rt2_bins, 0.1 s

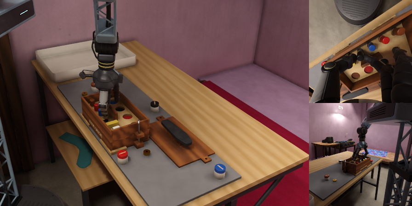R 463 151 136, -5 -5 -100, -13 99 -4, 16, tips 0 -21 175, 30 98 175, 0 18 177, -30 95 176. Camera 889 -1025 891, -16 85 -51, 98 20 2

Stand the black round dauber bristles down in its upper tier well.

0 128 127 125 128 128 128 252 128 128 128 128 128 128 128 128 128 128 128 128
